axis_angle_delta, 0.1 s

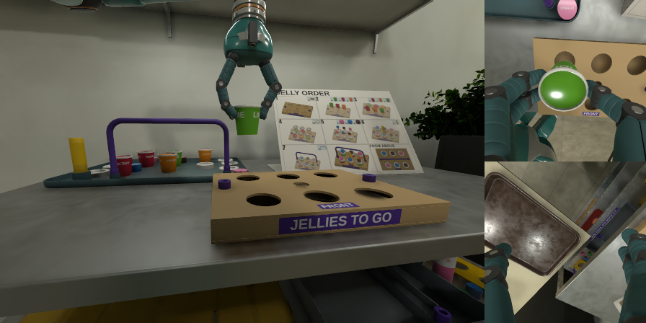R 418 -207 241, 0 0 -100, 0 100 0, 126, tips 0 -75 146, 12 74 147, -12 74 147. L 426 292 163, 0 1 -100, 79 -62 0, 41, tips 0 28 145, 12 -29 146, -12 -29 146. Base. Head 43 9. Camera 164 63 121, 72 67 -16, 68 -73 0

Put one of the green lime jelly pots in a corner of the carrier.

right position: 0.0 0.0 0.0
left position: -0.3 -0.7 -4.3; rotation: -0.98 0.18 -0.07 0.4; gripper: 2.6; thumb: 0.0 -1.3 -0.4; index: 0.0 1.1 -0.2; middle: 0.0 1.1 -0.2
base: 0.0 0.0 0.0
